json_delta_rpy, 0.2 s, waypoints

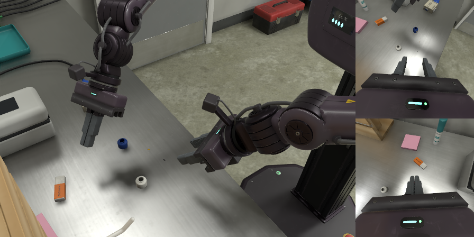R 689 -205 89, 57 32 -75, 46 -89 -3, 1. L 520 -48 99, 29 -64 -71, -91 -42 0, 42. Camera 797 323 653, -39 -59 -70, -83 55 0

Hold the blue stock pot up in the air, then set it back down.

{"right": {"position": {"x": -13.0, "y": -6.4, "z": 7.9}, "rotation": {"roll": 0.4, "pitch": -0.3, "yaw": 9.5}, "grip": 0.00}, "left": {"position": {"x": 0.1, "y": 1.0, "z": -0.1}, "rotation": {"roll": 0.0, "pitch": 0.0, "yaw": 0.8}}}
